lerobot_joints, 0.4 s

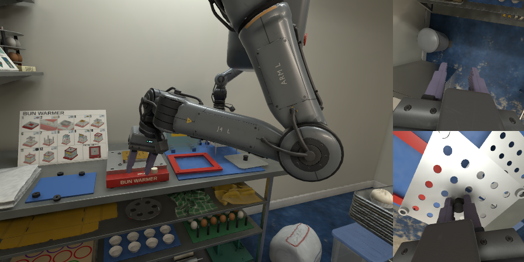R joints 72 88 -109 105 -53 -10 106, 294 -518 185, 0 0 -100, -4 -100 0, 21. L joints -33 5 2 137 -34 -82 -10, 296 224 217, 34 0 -94, -67 -70 -25, 42. Torso joints 673. Base. Camera -78 687 482, 38 -89 -25, -91 -40 5
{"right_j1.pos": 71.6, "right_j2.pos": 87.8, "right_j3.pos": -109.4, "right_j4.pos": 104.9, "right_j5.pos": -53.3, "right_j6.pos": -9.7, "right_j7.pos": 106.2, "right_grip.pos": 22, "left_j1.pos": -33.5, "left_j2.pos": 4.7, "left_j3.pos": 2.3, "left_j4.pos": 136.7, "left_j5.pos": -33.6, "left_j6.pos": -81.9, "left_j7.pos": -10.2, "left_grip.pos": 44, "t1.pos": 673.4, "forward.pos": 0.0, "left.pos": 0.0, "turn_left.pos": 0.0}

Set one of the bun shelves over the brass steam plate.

{"right_j1.pos": 77.2, "right_j2.pos": 72.9, "right_j3.pos": -111.3, "right_j4.pos": 106.4, "right_j5.pos": -58.1, "right_j6.pos": -12.0, "right_j7.pos": 122.4, "right_grip.pos": 0, "left_j1.pos": -33.5, "left_j2.pos": 4.6, "left_j3.pos": 2.4, "left_j4.pos": 136.8, "left_j5.pos": -33.7, "left_j6.pos": -81.9, "left_j7.pos": -10.2, "left_grip.pos": 44, "t1.pos": 673.3, "forward.pos": 0.0, "left.pos": 0.0, "turn_left.pos": 0.0}
